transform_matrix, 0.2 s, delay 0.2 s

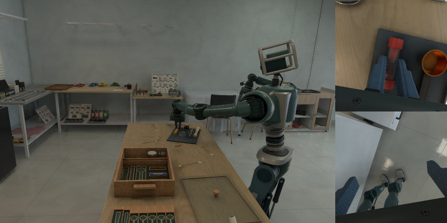R 372 -376 1164, 21 11 -97, -19 -97 -15, 110. L 657 110 995, 16 -31 -94, -89 -46 0, 17. Base. Camera -416 1499 1577, 63 -74 -25, -76 -65 2
right matrix: 0.960 -0.185 0.210 0.372 -0.211 -0.971 0.111 -0.376 0.183 -0.151 -0.971 1.164; gripper: 0.110
left matrix: 0.428 -0.889 0.162 0.657 -0.833 -0.458 -0.311 0.110 0.351 -0.002 -0.936 0.995; gripper: 0.017
base: 0.000 0.000 0.000

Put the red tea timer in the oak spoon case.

left matrix: 0.436 -0.885 0.165 0.656 -0.829 -0.466 -0.310 0.112 0.351 -0.002 -0.937 1.027; gripper: 0.011
